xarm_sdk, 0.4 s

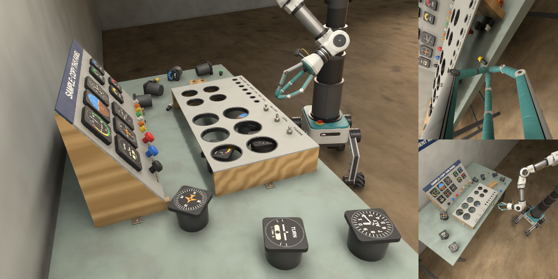R 625 -367 838, 29 -76 -58, -17 55 -82, 3, tips 0 -8 200, 8 4 200, -6 4 200. Base. Camera 1819 -525 1392, -84 -9 -53, -6 100 -8
arm.set_servo_cartesian([625.4, -366.8, 838.4, -125.3, 1.8, -160.2])
arm.set_gripper_position(16)
arm.move_thumb(0.0, -7.6, 199.5)
arm.move_index(7.7, 4.5, 199.6)
arm.move_middle(-6.4, 3.9, 199.7)
base.move(0.0, 0.0, 0.0)

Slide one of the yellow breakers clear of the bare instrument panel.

arm.set_servo_cartesian([625.4, -368.8, 835.5, -124.9, -0.1, -160.1])
arm.set_gripper_position(3)
arm.move_thumb(0.0, -0.9, 198.1)
arm.move_index(-0.8, -0.5, 197.1)
arm.move_middle(2.8, -1.7, 197.4)
base.move(0.1, 0.2, 0.0)
